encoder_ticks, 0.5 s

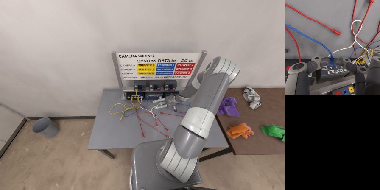R joints 43 56 13 110 -106 -24 -14, 570 -149 91, 37 35 -86, -20 94 29, 8, tips 0 -19 159, 30 122 160, 0 13 160, -30 126 155. Torso joints 926. Base. Camera 14 145 989, 61 -9 -79, -14 -99 0
2534,2689,2198,3305,845,1779,1888,8,0,-19,159,30,122,160,0,13,160,-30,126,155,926,0,0,2048

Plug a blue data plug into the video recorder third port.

2548,2691,2267,3360,1150,1904,1558,0,0,-7,151,30,122,160,0,-6,149,-30,126,155,925,0,0,2048
